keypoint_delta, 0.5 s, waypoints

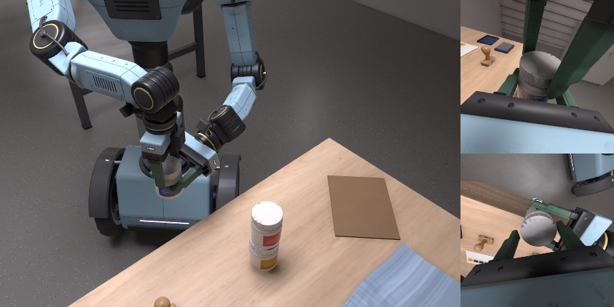R -144 668 691, 0 100 0, 27 0 96, 76. L -153 706 688, -68 24 -69, -71 0 70, 63. Camera 838, 0 67 74, 100 1 0

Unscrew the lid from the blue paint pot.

R501500500505500523493500478 L500500500507499493493499507
